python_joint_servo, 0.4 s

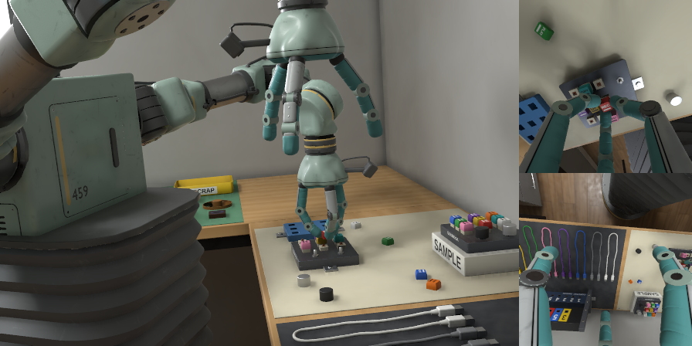R joints 116 14 -87 89 -108 124 124, 452 -18 286, 0 0 -100, 0 100 0, 142, tips 0 -82 147, 71 41 147, -71 41 147. L joints 111 68 -117 130 -118 94 -25, 365 325 56, 0 0 -100, 55 -83 0, 16, tips 0 16 146, 15 -8 146, -14 -8 146. Torso joints 279. Base. Camera 662 -716 374, -37 91 -18, 93 36 -9
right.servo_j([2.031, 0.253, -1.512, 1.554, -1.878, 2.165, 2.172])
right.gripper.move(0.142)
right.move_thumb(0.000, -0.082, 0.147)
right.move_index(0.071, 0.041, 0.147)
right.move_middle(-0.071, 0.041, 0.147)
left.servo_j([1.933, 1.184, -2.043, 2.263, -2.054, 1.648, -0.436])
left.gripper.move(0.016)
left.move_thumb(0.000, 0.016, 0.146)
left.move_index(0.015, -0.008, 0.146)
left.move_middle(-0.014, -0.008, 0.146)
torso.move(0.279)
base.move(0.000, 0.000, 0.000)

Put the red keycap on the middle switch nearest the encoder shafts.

left.servo_j([1.934, 1.190, -2.056, 2.287, -2.061, 1.637, -0.553])
left.gripper.move(0.002)
left.move_thumb(0.000, 0.010, 0.143)
left.move_index(0.007, -0.004, 0.142)
left.move_middle(-0.006, -0.004, 0.142)
